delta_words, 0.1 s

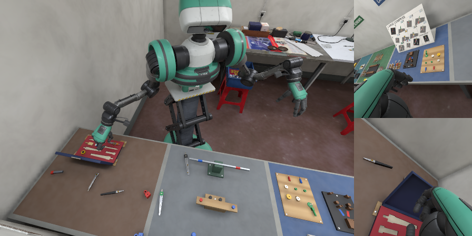R -370 751 468, -14 99 7, -44 0 -90, 13, tips 17 27 107, 17 66 108, 6 43 74, -10 41 66, -21 39 59. L 595 572 601, 0 100 -1, -40 1 92, 96, tips 15 12 123, 21 -106 124, 4 -106 125, -13 -107 122, -28 -104 102. Base. Camera 1659, 2 74 67, 100 -2 0

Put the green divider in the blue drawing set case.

R right 52 up 7 near 39 tipaway 1 cw 11 tipleft 1 open 1t500500500i500500500m500500500l500500500 L right 0 tipaway 0
